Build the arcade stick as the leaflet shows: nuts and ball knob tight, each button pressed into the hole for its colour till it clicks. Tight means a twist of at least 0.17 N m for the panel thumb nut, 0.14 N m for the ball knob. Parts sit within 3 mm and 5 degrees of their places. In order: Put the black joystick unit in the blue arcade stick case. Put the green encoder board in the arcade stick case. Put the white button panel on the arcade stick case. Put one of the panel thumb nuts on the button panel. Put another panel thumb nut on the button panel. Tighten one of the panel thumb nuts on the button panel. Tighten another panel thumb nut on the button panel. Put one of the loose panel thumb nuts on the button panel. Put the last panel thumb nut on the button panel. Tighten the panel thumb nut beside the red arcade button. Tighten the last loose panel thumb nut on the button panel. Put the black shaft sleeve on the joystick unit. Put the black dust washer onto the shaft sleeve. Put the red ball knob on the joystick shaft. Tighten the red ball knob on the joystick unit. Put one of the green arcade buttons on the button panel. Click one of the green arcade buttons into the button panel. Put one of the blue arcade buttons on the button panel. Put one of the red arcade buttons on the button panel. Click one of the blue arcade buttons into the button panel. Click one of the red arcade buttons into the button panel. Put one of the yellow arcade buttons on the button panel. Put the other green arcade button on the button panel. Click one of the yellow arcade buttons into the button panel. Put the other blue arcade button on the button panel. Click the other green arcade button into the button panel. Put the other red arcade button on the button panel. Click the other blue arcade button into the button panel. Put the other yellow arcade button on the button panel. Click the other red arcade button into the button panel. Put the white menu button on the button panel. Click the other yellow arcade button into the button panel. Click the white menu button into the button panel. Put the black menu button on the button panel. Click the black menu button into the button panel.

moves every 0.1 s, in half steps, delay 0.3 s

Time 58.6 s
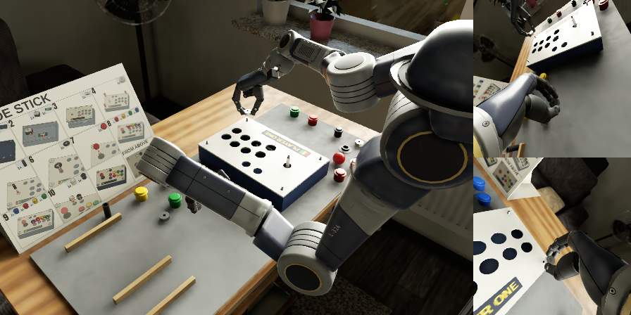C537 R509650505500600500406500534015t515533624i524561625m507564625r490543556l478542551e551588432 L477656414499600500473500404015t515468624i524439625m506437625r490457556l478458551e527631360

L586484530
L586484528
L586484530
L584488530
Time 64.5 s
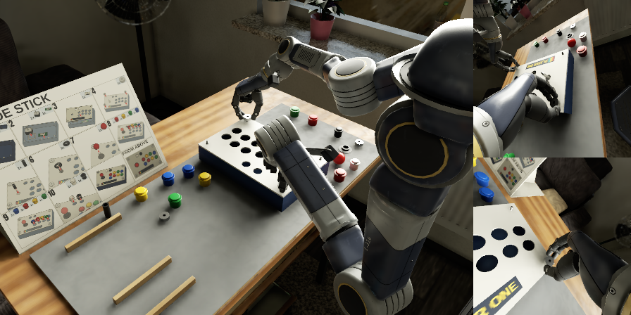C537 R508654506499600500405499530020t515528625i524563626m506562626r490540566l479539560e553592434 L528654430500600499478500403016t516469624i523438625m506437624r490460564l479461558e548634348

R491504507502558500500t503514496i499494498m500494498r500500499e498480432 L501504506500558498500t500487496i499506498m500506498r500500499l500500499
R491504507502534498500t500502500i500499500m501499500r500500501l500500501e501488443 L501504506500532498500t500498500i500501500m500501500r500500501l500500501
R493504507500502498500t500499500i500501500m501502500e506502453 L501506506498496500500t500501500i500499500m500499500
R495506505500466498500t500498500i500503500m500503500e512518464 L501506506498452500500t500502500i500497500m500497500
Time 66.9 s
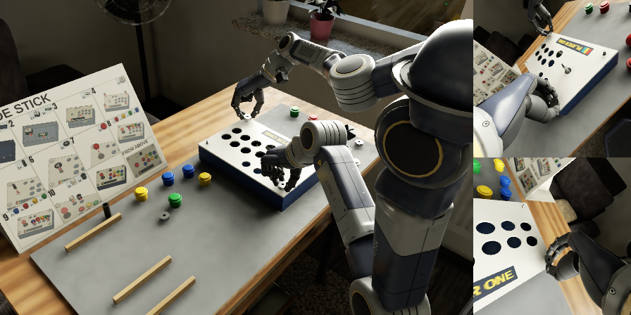C537 R509654506500600500402500518015t512532623i524563625m506561623r490540562l479540556e555593441 L528654430501600499543499410016t516468624i524437625m505439625r490460563l479460556e552633341

R488506501500576498500t509525490i498488496r500501497l500501498e491470408 L500504504502576500500t500481493l500499498
R488506501500568500500t509523491i497489496m499492497l500501498 L501504506500568500500m501508496r500499498l500499498
R486506502500566500500t509521492i497490496m500494497r500501498 L501504506500566500500t499487496i498506498m501506498l500499498
R484506504500564500500t509520493i498490497m500496499r500501498l500501499 L500504504500564498500t499486495r499499498
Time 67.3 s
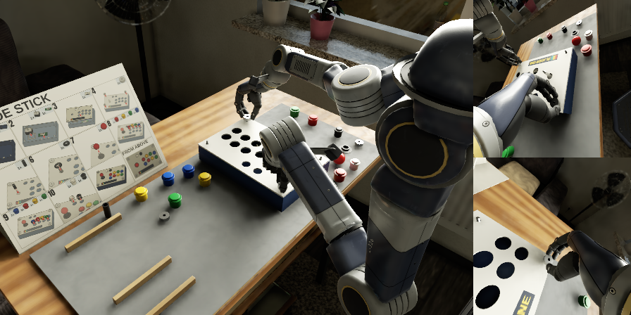C537 R509654506500600500433500575014t511533623i524563625m506561623r490540559l479540553e552591424 L528654430500600500479500402015t516468624i524437625m505439625r491460559l479460554e549634347

R482506504500564500500t508519493l500501499 L500504504498564498500t499483494i498507498m500507497r499499499l500499499
R482506504500566500500t508519494i498490497m500497499 L500504504498566500500t500481494i499508498
R481506506500550500500t504509497i499495498m500498499e501494474 L498504504500550500500t501491498i500504499m500504499
R481506506500524502500t500499500i499500500m500500499r500500501l500499501 L498504504500524500500t501500500i500499500m500499500r501500501l500501500
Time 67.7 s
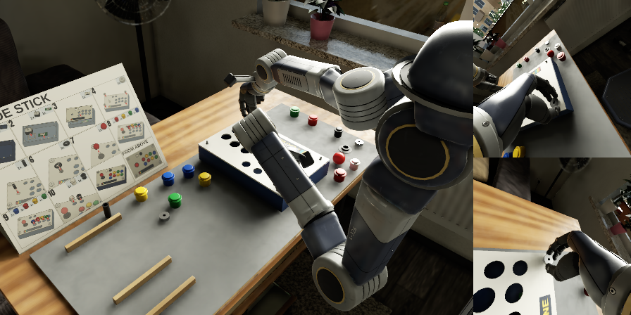C537 R510654506500600500471500596014t513533623i524563625m505559623r490541557l478541552e552590420 L528654430500600500440500420016t516469624i524437625m506438625r490459557l478459552e541634355

R483506506500490502500t500499500i500502500m500502500 L500504504498488500500t501502500i500498500m500498500
R485506506500454500500t501498500i500504500m500503500 L500506504498454500500t500503500i500497500m500497500
R488506503500434500500t502498500i500505500m500503500e502488429 L498506502500434500500t500503500i500496500m500496500
R494504503500430500500t503495500i500505500m501506500r500499502l501500502e509506441 L496504502500430500500t500504500i500495500m500494500r499501502l501500501
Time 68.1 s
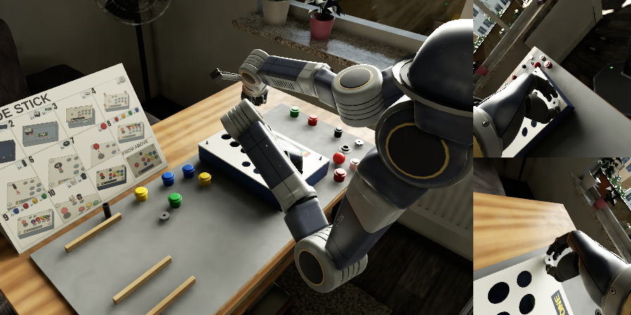C537 R509654506500600500504500600017t511530623i523563625m505560623r490541557l478541551e552591424 L528654430499600500417500445019t516471624i524437625m506438625r490459557l478459551e534632362

R497504506500432500500t503495501m501508502r500499504l500500503e521530457 L497504504500430500500m500495500l500501503
R495504509502428500500i500501501m501506502l500499503e531552476 L498504504500426500500r499501506l500501503
R491504507500418500500i500501501m501502502l501498503e534554494 L498504504500420500500l500501505
R490504503498412502500r500500502l501498503 L498506504500414500500i500499501r500501503l501501504
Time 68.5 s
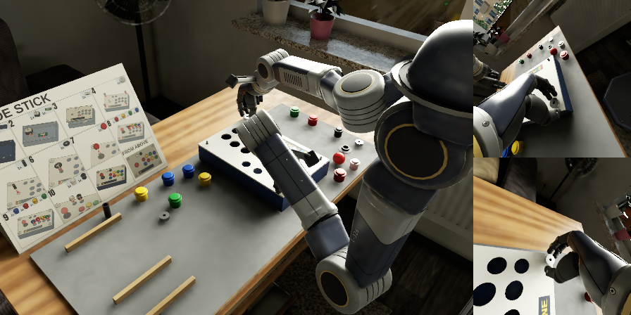C537 R509654505500600499464501593025t513527623i523568625m505565623r490541558l478540552e553591420 L528654430500600500446500416027t515475624i524433625m506433625r491459558l478459552e542634354

R490506503498410502500 L498506504500412500500r500500502l501501504
R491508505498408500500t500506500i500494500m500494500r500500505l500501503 L498504504500410502500t500495500i500504500m500505500r500499502
R489510505498406500500e504496552 L498504504498410502500i500506500r500499502
R486514498496404500500i500494500m500494500e503486556 L498506504500410500500i500506500m500505500
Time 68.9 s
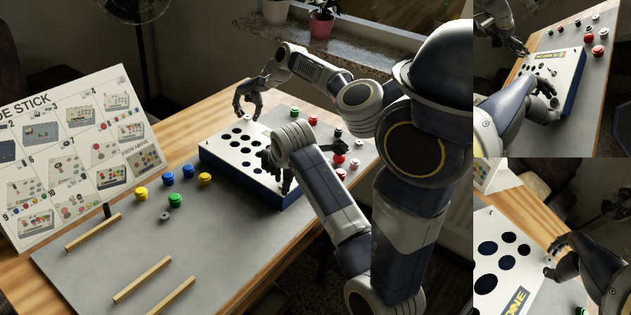C537 R509654506500600500413500550032t515523624i523570626m507570626r491540562l479538557e557600427 L528654430501600500512499401032t515477624i524430625m506430625r490461564l478461557e552634344

R480520488494402499500t500501500m500498500e507482562 L498506504500408500500t500496500i500505500m500505500
R478522481492416499500t501507498i500497499m500497499r500500499 L498504504500422500500t500496500
R478520481490452499500t502517495i499493497m499493497r500500497l500500498 L498504504498460500500t500501500i500501500m501500500
R480518484492498499500t503525491i498488496m499489495 L500506502498506500500t501491498i499505499m500504498r500500499
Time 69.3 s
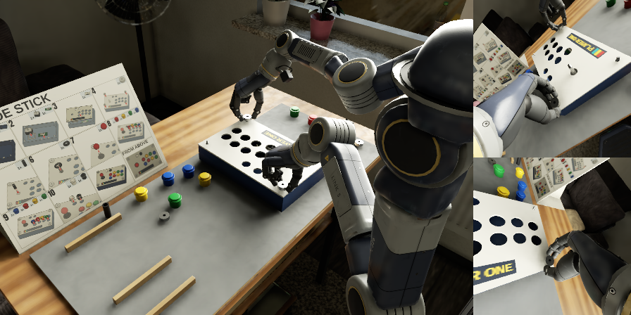C537 R509654506500600501400500490022t515527625i523564626m506564626r491540566l479539559e559598447 L528654430501600500566500425022t515472624i524435626m506435625r490460566l479461559e551634342

R483512492496550498500t502525491i498486495m499489495r499500497l501500497 L500506502498554500500t502480494i498509497m500509496r500500497l500499498
R490508499498584498500t501524491i498485495r499500497e474546352 L500506500498586500500t503475491i498511496m499511495l501500497
R494504501500596498500t502526490i498484494r500500497l501501498e482538347 L498504500500596500500t502479492r500500497l501499497
R494506503500596498500t503523492i498487496m500493497r500500497l500500498 L496504502500596500500t501481493i498512496m499512495r500500497l501499498
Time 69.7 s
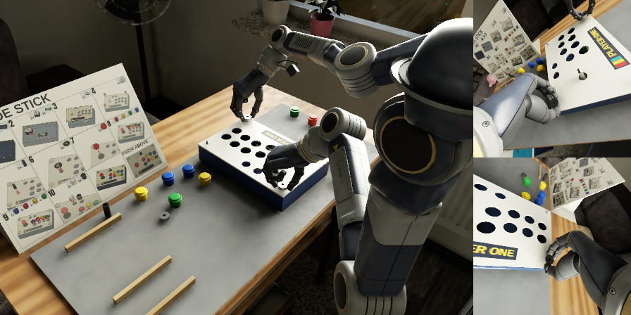C537 R509654506500600500406500466015t516531624i524564625m506560624r491540564l479539558e562594458 L528654430501600500583500444017t515470624i524439625m506437625r490460565l479461559e547634347

R494504503500596500500t505521493i498488496l500500498e496518366 L497504504500596500500t499483494i498512496m500511496l500500498
R495504505500598500500t506519494i498491497m501494498r500501497l500500498e493498376 L498504504500596500500i498511496r500500497l500500498
R494504503500592498500t506516495i498492497m501495498l500501498e491484392 L498504502502592500500t499483495i499510497m500509497l500500498
R494506503500582498500t505514496i498493498m500497499r500501498l500501498 L498504502502582500500t499484495i499509497r500499497l500499498
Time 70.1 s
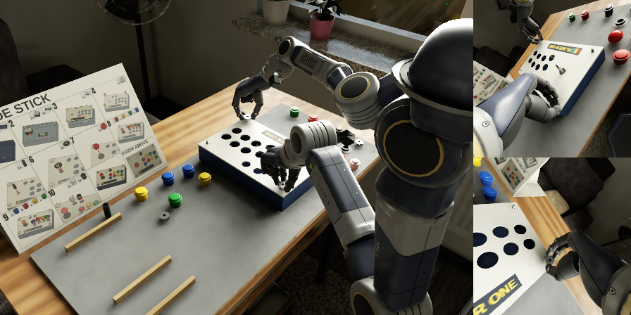C537 R509654506500600500404500527015t512531624i524561625m505560624r490540561l479540555e559601436 L528654430501600499535499406015t517468624i524438625m506438625r490460562l479460556e553633341

R492506503500576498500t505513497i498493498r500501498l500501498 L497504504500576500500t499485496i499508498m500508497l500499498
R490504501500574498500t505512497m500497499 L498504504498574500500t499487496i498507498r500499498l500499498
R488506503500574500500r500501499l500501499 L498504504498574498500t498488496i499506498m500507497r500499498
R486506504500574500500t505511497i499493498m500497499r499501499 L497504504500574498500t498489497i499505498m500506498l500499499
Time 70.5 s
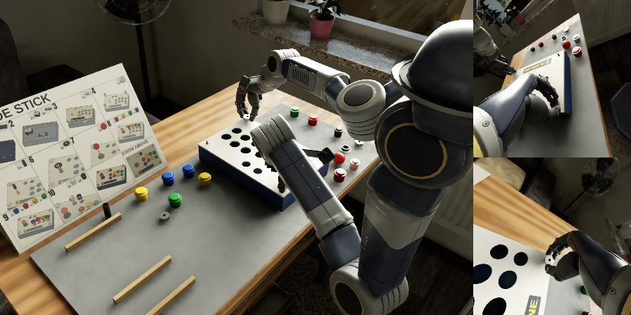C537 R509654506499600499447500585016t513531624i524562625m506560624r490541558l478541552e556598422 L528654430499600500462500407016t516469624i524439625m506438625r490459558l479460553e547634349

R486504504500558498500m500498499e499490472 L497504504500556498500t499490497i499504499m500505498r500499499
R486506504502528500500t505511497e499492462 L497504504500526500500r499498499
Rr500501500e504500451
hold
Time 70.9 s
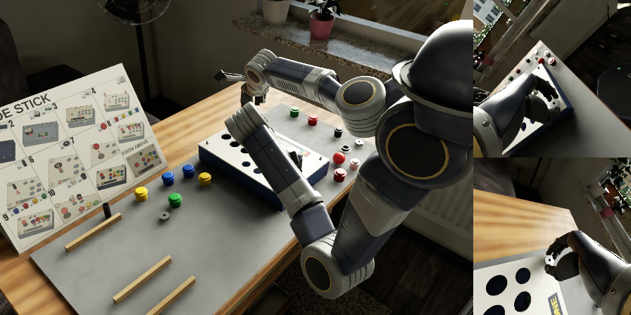C537 R509654506499600499498501600016t513530624i524562625m506561625r490542556l478542551e555596423 L528654430499600500420500440017t515470624i524440625m506438625r490458556l478458551e536633360

Rt505513497m500497499
Rt506513496i498492497
Rt506514496
hold
Rt506515496m500496499 L497504506
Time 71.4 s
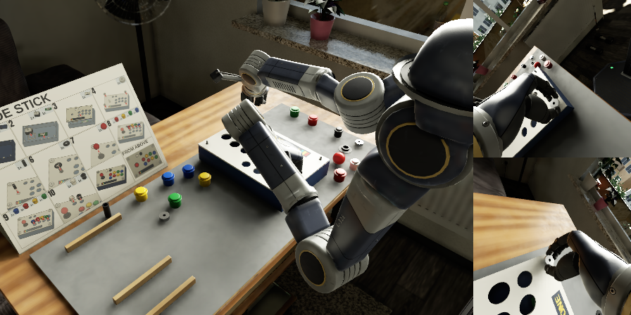C537 R509654506499600500505500600016t513530624i524562625m506561624r490543556l478542551e554595424 L528654430499600500416500446017t515470624i523439626m506438626r489457556l478458551e534632362

Rt506516495i499491497
Rm500495498
Rm500496498
Rt504512497i499493498m500497499 Lt499492498i500504499m500504498
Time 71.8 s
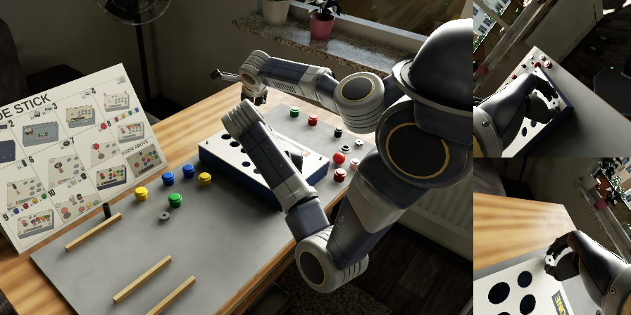C537 R509654506499600500505500600016t514530624i523562625m506561624r490543556l478542551e554595424 L528654430499600500416500445017t516470624i523439626m506438626r489457556l478458551e534632362

R486506504500502500500t501504499i499498499m500499500 L497504504498502500500t499497499i500501499m500501499
R486504504500498500500t500499500i500501500m500501500 L497504506498498500500t500501500i500499500m500499500
R488504503498468500500t500498500i500502500m500502500 L497506506500468500500t500502500i499498500m500498500
R490506503498438500500t501497500i500503500m500504500e518520429 L497504504500438500500t500503500i499497500m500497500
R497506504500424498500t501496500i500504500m500504500e533544442 L498504502500422500500t500504500i500496500m500496500
R497504504502418500500t501495500i500505500m500507500r500498503l501498502e542560465 L498504502500418500500t499505500i500492500m500494500r500502504l501502503
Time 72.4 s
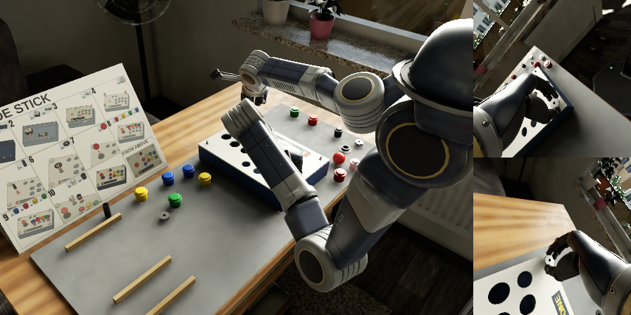C537 R509654506500600500504500600018t513529624i524563625m506561625r490543556l478542551e554595424 L528654430499600499417499445019t516471624i524438625m506437625r489457556l478458551e534632362

R493504505502416502500t501497500i500504500r500499503l500499503 L498504502500418500500t499503500i500494500r500501503l500501503
R491506505500414500500r500498506l501498506 L498506504500416500500r500502507l501502505
R493508505498412500500l500499504 L498506504500414500500r500500504l500501503
R495508505498410500500 L500506504500412500500i500501500r500500504
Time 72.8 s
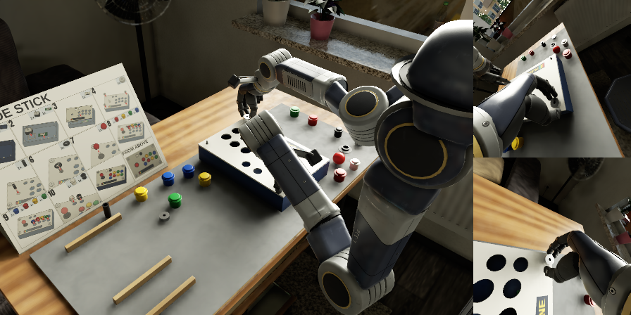C537 R509654505500600499453501588028t514525624i524567625m506567625r490543557l478541551e559602422 L528654430500600499458499409028t516476624i524433626m506432625r490457557l478459552e544634352

R493508505498408500500t500505500i500496500m500496500r500499504l501500503 L500506504500410500500t500494500i500506500m500505500r500501504l501500504
R490512503496406500500m500494500e506494552 L500504504500408500500t500495500
R487518495494404499500i500496500m500496500r500500503e503484558 L498504504500408500500t500495500i500506500m500505500
R482522486492402499500t500504500i500496500m500496500l500500501e505476562 L498506504498410500500t500496500i500505500m500505500
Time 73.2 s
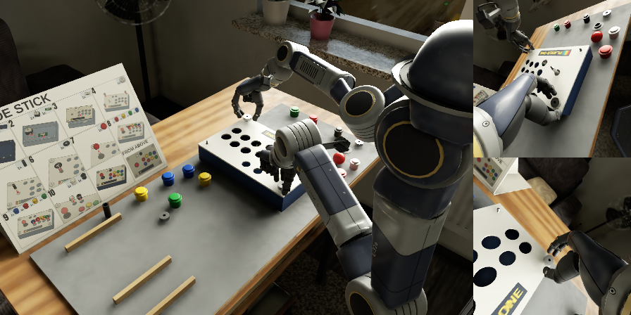C537 R509654506500600501409500541032t515523624i524570625m506570625r490541562l478539557e561605433 L528654430501600499522499402033t515477624i523429626m506430625r490459563l478461556e552634342

R479526480492418499500t500504500i500496500m500496500 L498506504498428502500t500496500m500504500
R480524482492456499500t500502499i499500500m500499500 L498506504498464502500t500496499i500503499m500502499
R482522484492506497500t501511496i499497498m500497498r500500498l500500498 L500506504498510500500t502485495i499507497m500505497r500500498l500500498
R485516494496556498500t502522492i498490496m500492496r500500497 L500508502498558498500t504475491i498511496m499509495r500500497
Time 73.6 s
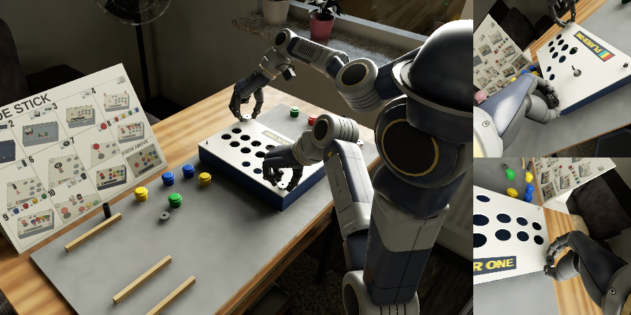C537 R509654505500600500404500471022t515528624i524565625m506565625r490540566l479539559e563599454 L528654430501600500579499439021t515472624i523436626m506436626r490460566l479461560e548634345

R490510499498586498500t503528489i498485495m499488494r500500497l501500497e487562355 L498506502498588498500t504478492l501500497
R494506501498596498500m500490496r500500497e492550354 L498506502500596500500t503478492i498511496m500509496r500500497
R494506503498596500500i498486496m500489496r500500497l501501498 L498506504500596502500i498512496r500500497l501500498
R494506503500596500500t506527489i498486495r500500497l501500498 L498506504500596502500l500500498
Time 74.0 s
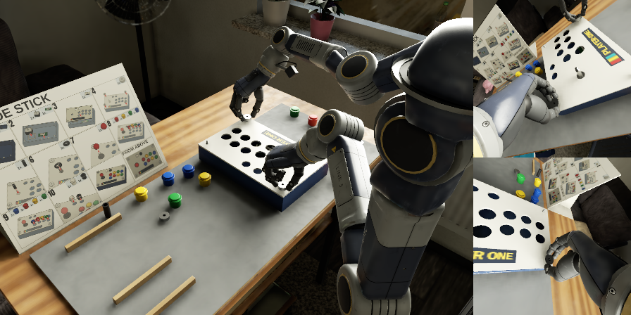C537 R509654506500600500403500476017t515531623i523564624m506562624r490540564l478539558e563600453 L528654430501600500577499436016t514470624i523439625m506438624r490460564l479460558e549634344

R495506505500596498500r500500497l500500498e504514385 L498506504500596500500t501479492r500500497l500500498
R493506505500592498500t507526490i498487495l500500498 L498504504500592500500
R493506505500586498500t506524491i498488496m499490496r500501497l500500498 L498504504500586500500t500480493i499511496m500508497r500499497l500499498
R492506503498582498500t506522493i498490497m500492497l500501498 L498506504500582500500
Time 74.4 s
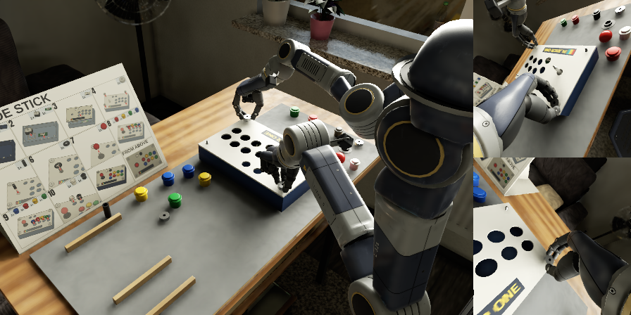C537 R509654506499600500407499538016t512532623i524563625m506562624r490540561l479540556e562606432 L528654430500600499524499403016t515469624i523438625m506439624r490460562l479460556e552633343

R491508505498582498500t506520493m500493497l500501498e492480447 L498506504498582500500t500481494r500499498l500499498
R489508505500582498500t506519494i498490497r500501499e488476463 L498506504498582500500t500482494i498510497r500499498l500499498
R486508504502572498500t504512496i498494498m500496498e493484475 L498506504498572500500t500488497i498506498m500505498r500499499l500500499
R486508504502542500500t501503500i500499500m500499500l500500501 L497506504498542500500t500497499i500501499m500501499r500500501l500500501
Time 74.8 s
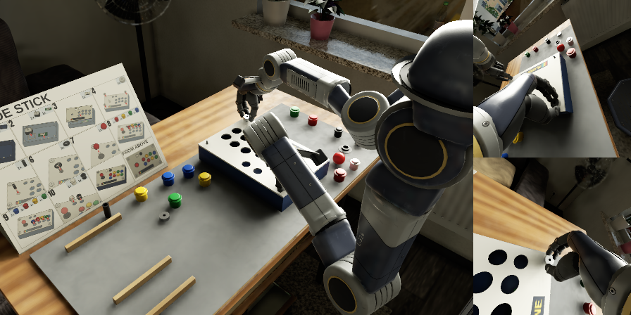C537 R509654505499600499457500590015t513532623i524562625m506561624r490541558l479540553e559603422 L528654430500600500451500413016t515469624i524439625m506439624r490460558l478460553e544634353

R489506505500504500500t500499500i500501500m500501500r500499501 L497506504498504498500t500501500i500499500m500499500
R491506505498460498500t500498500i500503500m500502500e519524439 L498506504498458500500t500502500i500498500m500497500r500501501
R495508505498428498500t500498499i500504500m500504500e539552443 L498504502498426500500t500503500i500497500m500496500
R497506504500416500500t500495500i500506500m500505500r500500501l500499501e556570463 L498504502500414500500t500505500i500495500m500494500r500500501l500501501
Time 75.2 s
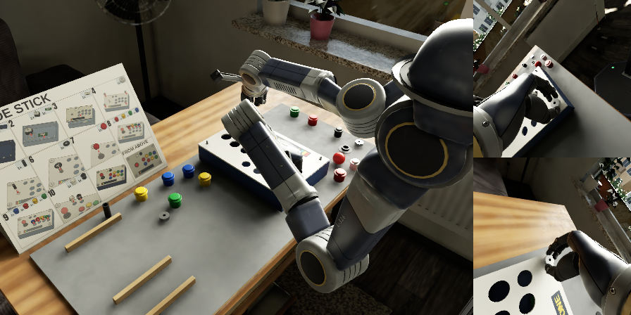C537 R509654505499600500504500600017t513530624i524563625m506562624r490542557l478541552e556598425 L528654430499600501416500446017t515470624i524438625m506438624r490459557l478459552e534632362

R493502505502412502500t501495500m500506500r500500503l500500502 L498504504500412500500t500505500i500495500m500495501r500500503l501502503
R493504505500410502500m500504501r500499504l500500502 L498506504500412500500t500503500i499496500m500496501r500500504l501501504
R493506507498410500500l501498503 L498506504500412500500r500501503l501501504
R495508507498408500500t501499500l501498503 L498504504500410500500r500501503l500500504
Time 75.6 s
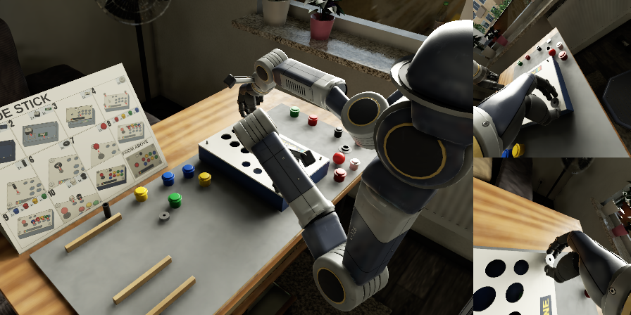C537 R509655505500600499461501592025t513527624i524567625m506566624r490540558l478541553e562606424 L528654430500600500450500414025t515474624i524434625m506434624r490460558l478459553e543634354

R493510505498408500500t501504500i499497500m500496500r499501504l501499504 L498504504498408500500t500496500i500503500m500504500r500500504
R490512503498408500500i499496500m500495500 L500506504498410500500m500505500
R488516499496406500500m500495500 L500506504500410502500t500496500i500504500m500505500
R487520492492404499500t500503500i500496500m500495500r500500501l500500501 L498506502500408502500t500497500i500504500m500505500
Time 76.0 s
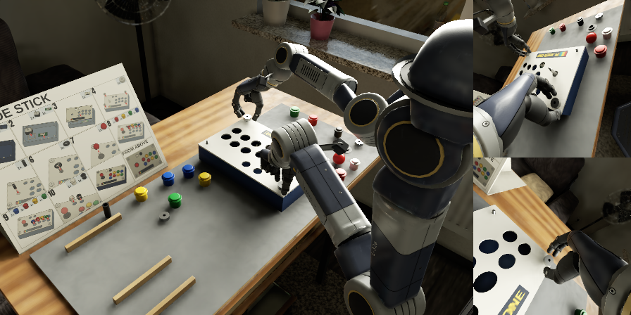C537 R509654506500600500411500546032t514523624i524570625m506570625r491539562l479539556e565609433 L528654430501600500515500401032t515477624i523430625m506430625r490460563l479461558e552634343

R486528482490408497500i500496500 L498506504500414500500t500497500i500504500
R484528482490442497500t500498500i500496500 L498506504498448500500t500502500i500504500
R484526486492484497500t500505499i500499500m500498499 L498506504498492500500t501493498i500502499m500503498r500500499
R487522490494536497500t501516496i499494498m500493497r500500498l500501498e491550406 L500506502498542500500t502482495i499506498m499508496r500500497l501500497
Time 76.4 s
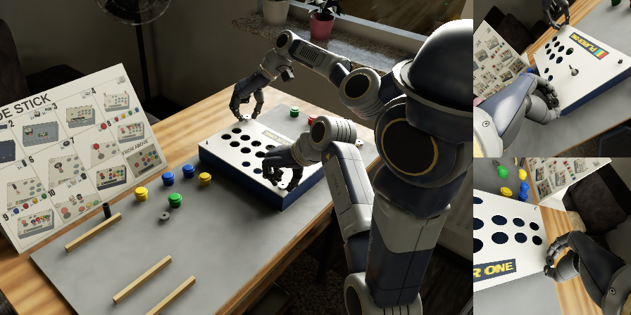C537 R508654505500600501402500478023t515527624i523565625m506564625r490540566l479539559e565603453 L528654430501600500575500434022t515473624i524435625m506436625r490460566l478461560e549634344

R491516495496578498500t503526491i498489495m500489494r500500497l501500497e492570366 L500504500498580500500t503473491i498509497m499511495
R496510500498594498500t503523492i498489496m500491496r500500497l501500497e503570357 L498504500498594500500t502474491i498509497m499512495r500500497
R496508500498596498500t505525491i498489496m500490496r500500497l501501497e512558366 L496504502500596500500t500474490i498511496m500513494r500500497l501500498
R494508499498596498500t505525491i498487496m499489495r500500497l501501497e515544375 L496504502500596500500t499474489i499514495m500516493r500500497l500500498
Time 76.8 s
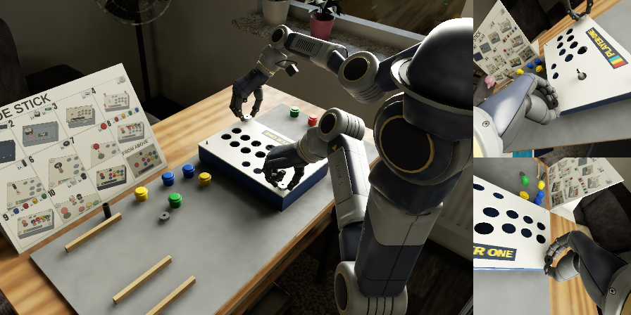C537 R508654506500600500405500470018t515529624i524563625m506560624r490540565l479539559e565601456 L528654431501600500581499441017t516471624i523439624m506439624r490460565l479461559e548634345

R494508501498598498500r500500497e514530385 L496504502502598500500t499474490m500515494r500500497l500500498
R494508501500598498500t506522491i499488496r500501497l500500498e510516398 L496504502502598500500t498476491i499512496m500514494r500500497l500500498
R492508501500594498500t506520492i499489496m501492496r500501497l500500498e504504413 L497504504500594500500t498478492i498509497m499513495l500499498
R490508501500590500500t505517493m501495497l500500498 L497504504500590500500t498482494i498507498m499510496r500499498l500499498
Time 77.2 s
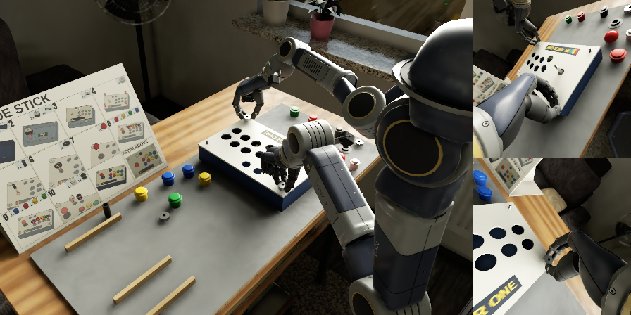C537 R509654506500600500408500540015t513532623i523563625m506560624r490540561l479540555e565609435 L528654430500600499522499402015t517469624i523439624m506438625r490460561l479461555e552633342

R486508502500588498500t505516495i498490497m501496498r500501498l500501498 L497504504500588500500t498484495i498506498m499509497l500499498
R484508502498588498500e484476466 L495506505500588498500t497486496i499505498m500508497r499499499e473494540
R482508502500576500500t503510497i498494498m500497499e485476474 L495506507498576498500t498491498i499503499m500505498
R482510502502542500500t501502500i500499500m500499500r500499501l500499501e496492468 L495504507498542498500t500498500i500501500m500501500r500500501l500500501
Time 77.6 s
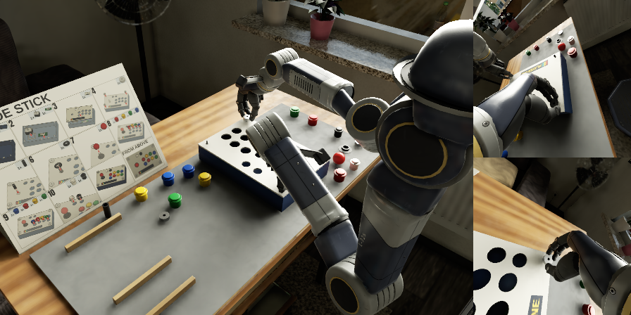C537 R510654506500600500448500586014t514532623i524563625m506558623r490541558l479540553e563608424 L528654430499600499461499408015t517469624i524440624m506439625r491460558l479460553e544634353

R484508504500500500500t501499500i500501500m500501500 L497504506500500500500t500501500i500499500m500499500
R486508504498456500500t501498500i500503500m500503500 L497506504500456500500t500502500i500498500m500497500
R489508505500426500500t501498499i500504500m500504500e542550445 L497506504498424498500t499503500i500497500m500496500
R491506505500412500500t501496500i500505500m500508501r500500501l501500501e559568469 L498506502498412498500t499505499i500494500m500493499r500501501l500501501
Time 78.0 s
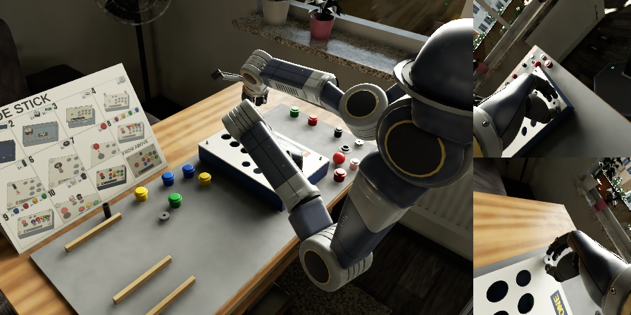C537 R510654505500600500505500600015t513531623i524563625m506558623r490541557l478541551e558602427 L528654430500600500416500445017t517471625i523439625m506438626r490459557l478459552e536632363

R492504503500408500500t502495500m501509501r500500503l500500503e555560487 L498504502500410500500i500493500r500501503l501501504
R492504503500408500500t501496501r500499504e540542499 L498504504500410502500t499503500m500496500r500502503
R495506505500408500500t501498501m501503501e528528513 L498504504500410500500i500498500r500499504l500501504
R495508505498408500500r500500502l500500502 L498506504500410500500r500499504l500501502
